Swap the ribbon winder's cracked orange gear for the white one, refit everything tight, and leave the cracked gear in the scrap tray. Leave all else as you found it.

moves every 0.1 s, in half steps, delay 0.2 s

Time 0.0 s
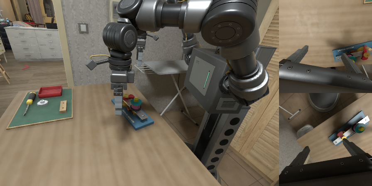C528 R505556451500600500508500400110e558472496 L489567352500600500492500600110e551494338

hold
R500496500 L500496500
R500484500e500484500 L500484500e500484500
R500468500e500466500 L500466500e500466500
R500450500e500452500 L502450501e500452500
R502442501e503450500 L502442501e502448504
R502442501e506450499 L502444501e501450506
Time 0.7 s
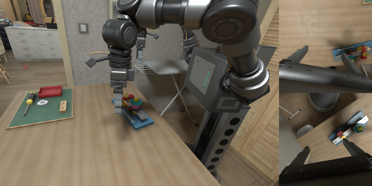C528 R504551451500600500508500400110e558466496 L489562352500600500492500600110e551489338

R502452501e503454500 L500450500e500454503
R500458500e500456500 L500458500e500456500
R500458500e497456500 L500458500e500456500
R500454500e500454500 L500456500e500456500
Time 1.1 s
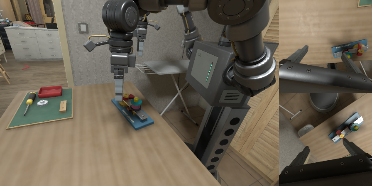C528 R505541451500600500508500400110e559457495 L489552352500600500492500600110e551479339

R500454500e500454500 L500454500e500456500
R500458500e497456500 L500458500e500458497
R500470500e493460503 L500470500e497462493
L500486500
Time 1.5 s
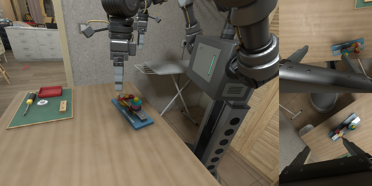C528 R504532451500600500508500400110e558448495 L489543352500600500492500600110e551471339

hold
hold
R500498500
hold
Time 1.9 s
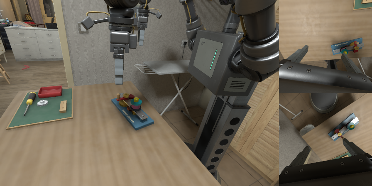C528 R504530451500600500508500400110e558446496 L489541352500600500492500600110e551468338

hold
B500500497
B500500490
B500500480
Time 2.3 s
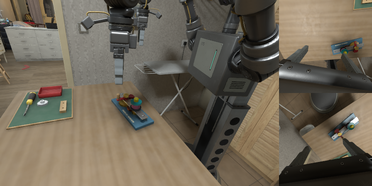C528 R505529451500600500508500400110e558446496 L489540352500600500492500600110e550468338

B500500470
L499498504 B500500460
R501500506 L498498506 B500500451
L499500504 B500500443
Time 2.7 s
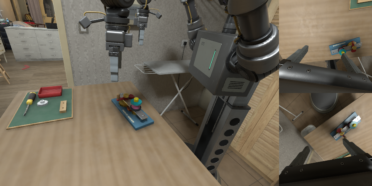C528 R505529458500600500502500400110e562446501 L484540361500600500498500600110e543468345

L500500503 B500500436
R500498503 B500500430
L500498503 B500500424
B500500420
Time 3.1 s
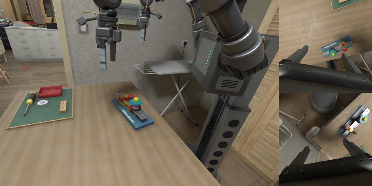C528 R510530479500600500485500401110e574446512 L472540387500600500515500599110e527468362

B500500419
R502500501 B500500417
B500500416
B500500416
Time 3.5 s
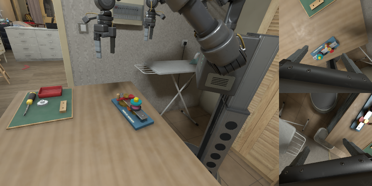C528 R522529506500600500462500407110e593446523 L464540425500600500538500593110e511468388

B500500419
B500500422
B500500427
B500500433
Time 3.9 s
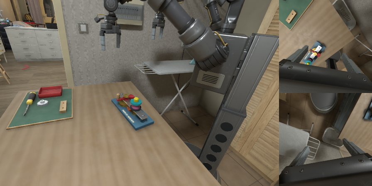C528 R541529529500600500441500419110e613446528 L465540465500600500559500581110e502468417

B500500440
L500500497 B500500448
L500500497 B500500456
R498500499 B500500466
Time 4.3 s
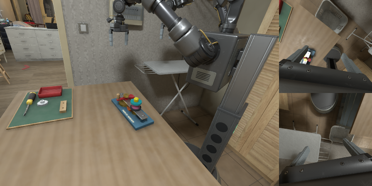C528 R560529544500600500427500432110e629446530 L473540495500600500573500568110e500468440

L498500496 B500500474
R498500496 B500500485
R498498496 L498500496 B502500494
L498500496 B511500499
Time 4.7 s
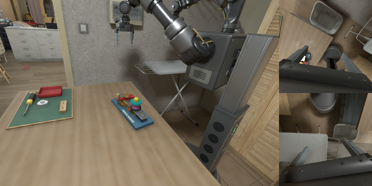C528 R569530549500600500421500439110e636446529 L478540509500600500579500561110e500468450

B526500501
B541500501
B552500500
R491508513 B557500500
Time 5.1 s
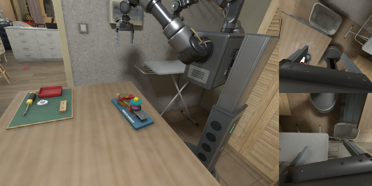C528 R566528553500600501420500439110e630445536 L475539513499600501579500561110e494468457

B556500500
B549500500
B534500500
B519500500
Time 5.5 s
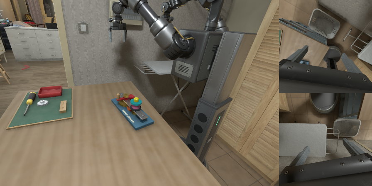C528 R551530574500600500420500439110e617446554 L460541534500600500579500561110e480468475

B506500502
B500500505
B499500511
B499500517
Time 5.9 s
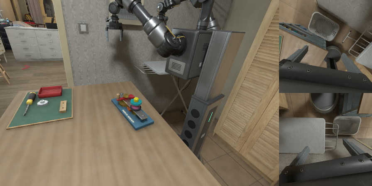C528 R546530579500600500421500439110e613446558 L455541539500600500579500561110e477468479

B500500523
L497502500 B500500528
B500500533
R501498496 L501498496 B500500539
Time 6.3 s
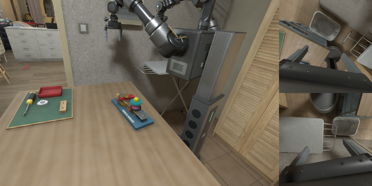C528 R541530575500600500424500435110e608446559 L452541530500600500576500565110e477468470

L501498496 B500500544
B500500549
B500500554
B500500557
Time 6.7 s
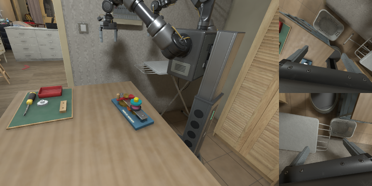C528 R529529567500600500432500427110e597446558 L447540511500600500568500574110e478468454

L501498498 B500500562
B500500566
B500500571
B500500573
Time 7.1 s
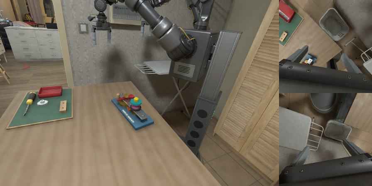C528 R514529553500600500445500416110e581446555 L442540484500600500554500584110e483468432

B500500576
L501500498 B500500579
R501498498 B500500582
B500500585
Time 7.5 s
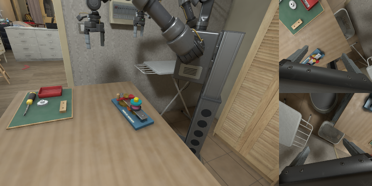C528 R498529531500600500465500406110e563446548 L442540448500600500535500594110e494468406

B500500587
B500500589
B500500588
B500500588
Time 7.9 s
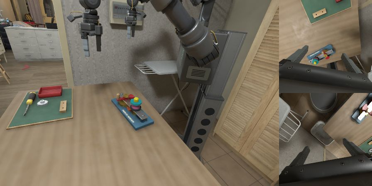C528 R486529502500600500489500401110e545446535 L453540409500600500511500599110e513468380

B500500591
B500500592
R501500498 B500500590
B500500589
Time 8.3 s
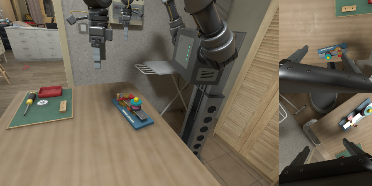C528 R482529471500600500515500401110e530446517 L474540372500600500485500599110e540468359

B500500588
B500500586
B500500586
B500500585
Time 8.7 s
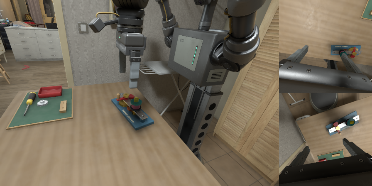C528 R486529439500600500539500408110e521446496 L503540341500600500460500592110e569468347

B500500581
B500500578
B500500575
B500500572
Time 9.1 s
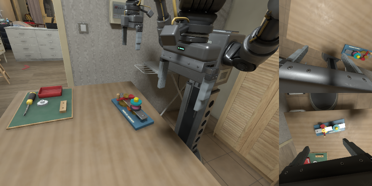C528 R496529411500600500560500420110e517446476 L537540320500600500439500580110e600468342

B500500568
B500500563
R499500502 B500500561
B500500556
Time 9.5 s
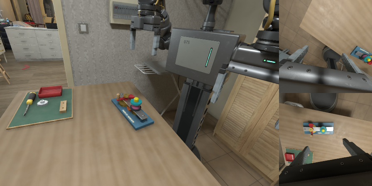C528 R510529391500600500575500434110e517446458 L568540310500600500424500566110e625468343

L499500502 B500500551
B500500546
R498500503 B500500541
L497498500 B500500535
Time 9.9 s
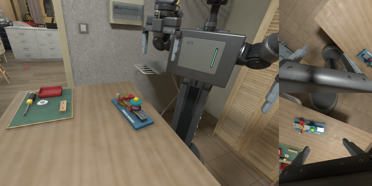C528 R524529377500600500585500447110e520446445 L594540306500600500415500553110e644468348

B500500530
B500500525
B500500520
B500500514
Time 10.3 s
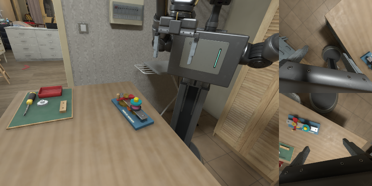C528 R534529369500600500590500456110e522446437 L610540306500600500410500544110e655468352

R497500500 L497500500 B500500508
hold
hold
hold
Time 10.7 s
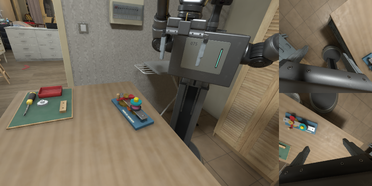C528 R537529367500600500591500459110e523446435 L616540306500600500409500541110e658468353

hold
hold
R483508507500522500497 L494510513500524500492
R460520515500548500491 L484522526500552500479
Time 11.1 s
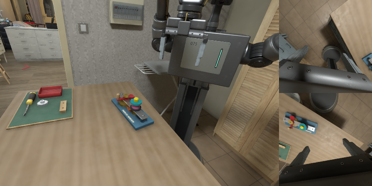C528 R537529367500600500591500459110e523446435 L616540306500600500409500541110e658468353

R432532523500578500500e418522501 L474534540500580500500
R416540528500596500493e389538497 L467538550500596500482
R406544532500608500500e370554496 L463542555500604500500
R405546533500608500494e378560502 L463544555500606500487e502508494
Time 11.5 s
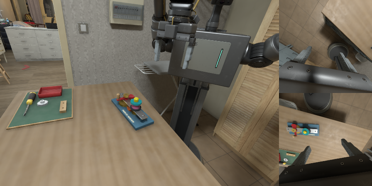C528 R526535370500600500564500423094e510450435 L612546313500600500437500577076e660468353

R408544533500608500500e397554510 L467544553500606500500e498512489
R411544532502610501494 L469546554502608501487e495516487
R411544532502610501500 L469544554502608501500e490512490
R411544532500608500494 L467544553502606501491e483510493
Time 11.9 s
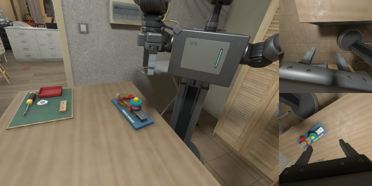C528 R508544377500600500496500400082e488460437 L605555323500600500504500600051e660470352

R408544533500608500500 L467544553500606500500e475504497
R406544532500610500494 L465544553500606500500e471502499
R408544533502610501500 L466544554500606500500e469508495
R409544531500608503494 L467544553500606500500e470522486
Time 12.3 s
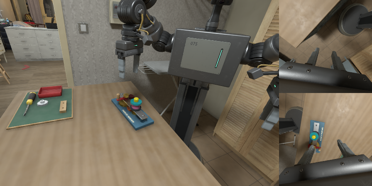C528 R490552383501600500430501429070e475468443 L598564333500600500569500573042e655471351

R409544531500608503500 L470544552502606501500
R410544529499608502494 L472542549502598501500
R409544531500610500500 L475532541500580500500
R408544533500610500494 L481524530500558500500
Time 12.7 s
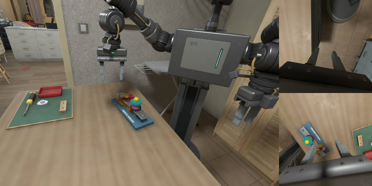C528 R472561388500600500400500494058e464477449 L592572343500600500599500511042e649475349

R410544534500608500500e466540530 L490512515500530500500
R409544531499608502500
R412544531500608503500
R410544529502608501500
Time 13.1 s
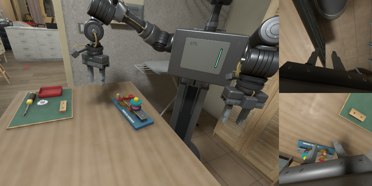C528 R454570395501600500422501563052e457486455 L590575347500600500599500484042e645476349

R409544531500608500500
R408544533499610502497
R411544532499608502500e482540512
R411542532502608501500e487538501
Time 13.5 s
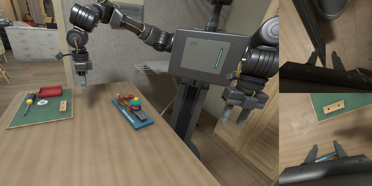C528 R436579401501600500485500599052e452496459 L590575347500600500599500485042e645476349

R409542531502608501500e489540495
R410544529502608501500e491544489
R413544529499604502500e492544484
R420540526499596502500
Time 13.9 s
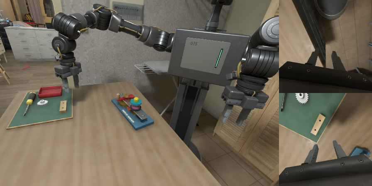C528 R419587407501600500556499583049e449504458 L590575347500600500599500485042e645476349

R438528522499574502500
R458518514502550501500
R478510507502528501500
R492504501
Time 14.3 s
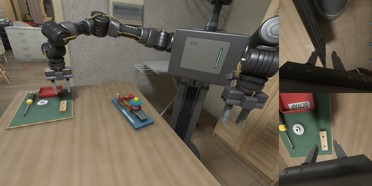C528 R406593412501600500590499544049e449511453 L590575347500600500599500485042e645476349

R497500500499504502500
hold
hold
hold
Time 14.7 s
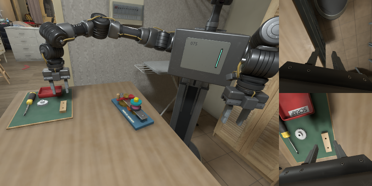C528 R404594412500600500593500538049e449512453 L590575347500600500599500485042e645476349

hold
hold
hold
R503500500
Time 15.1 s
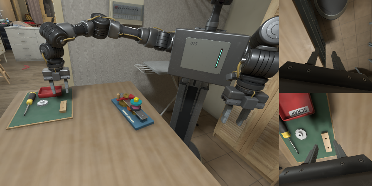C528 R404594412500600500592500538049e449512453 L590575347500600500599500485042e645476349

hold
R501498498
hold
hold
hold
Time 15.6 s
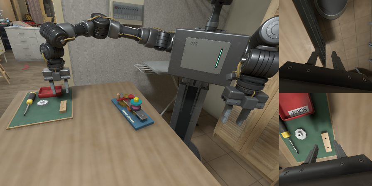C528 R405594411500600500592500538049e449512453 L590575347500600500599500485042e645476349

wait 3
R502514501
R502532501
R502556501
R500568500500498500500
R501568498
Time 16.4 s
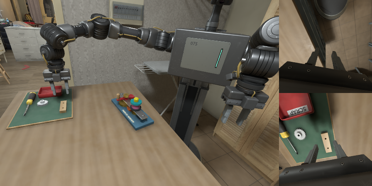C528 R405598412500600500592500538049e449515453 L590575347500600500599500485042e645476349

R501554498
R503540500
R502526501
hold
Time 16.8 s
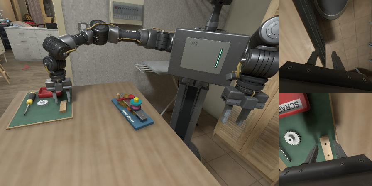C528 R405610411500600500592500539049e448522452 L590575347500600500599500485042e645476349

R500504500
R500500500
R500500500500500500460
R500498500500500500460
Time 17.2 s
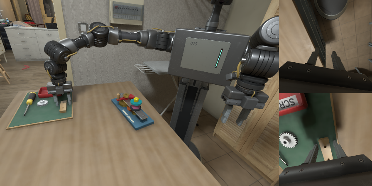C528 R405613411500600500592500539049e448523452 L590575347500600500599500485042e645476349

R500500500500500500460
R502500501500500500465
R502500501
hold
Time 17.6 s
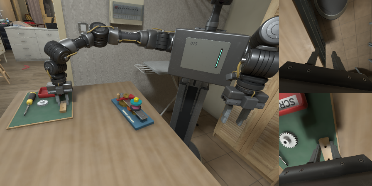C528 R405612411500600500592500539030e448523452 L590575347500600500599500485042e645476349

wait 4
R514500500
R530500502
R552500503
R568500504
R576500503
